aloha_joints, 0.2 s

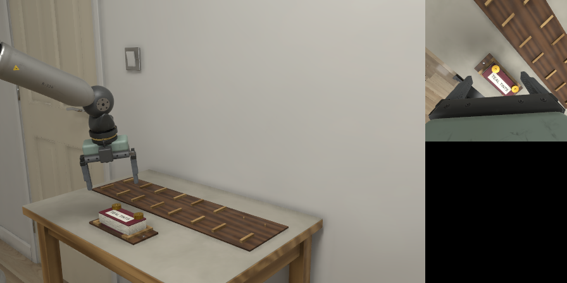R joints -81 36 -75 113 46 54 114, 483 195 119, 17 7 -98, 77 -64 9, 110. Torso joints 441. Base. Camera -134 -690 466, 74 64 -22, 65 -76 -1
[-1.416, 0.622, -1.316, 1.969, 0.811, 0.951, 1.996, 1.00, 0.441, 0.000, 0.000, 0.000]

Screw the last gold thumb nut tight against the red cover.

[-1.573, 0.449, -1.395, 2.076, 0.739, 0.753, 1.752, 1.00, 0.441, 0.000, 0.000, 0.000]
